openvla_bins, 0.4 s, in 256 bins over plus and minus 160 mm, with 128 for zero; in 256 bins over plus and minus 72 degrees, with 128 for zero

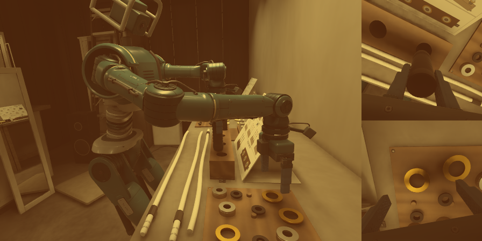R 266 162 598, 7 97 23, 4 23 -97, 110. L 140 30 789, 7 97 24, 3 23 -97, 39. Base. Camera 388, -7 -97 -23

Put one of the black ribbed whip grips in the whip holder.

128 128 128 128 128 128 255 138 138 129 128 128 128 67 128 128 128
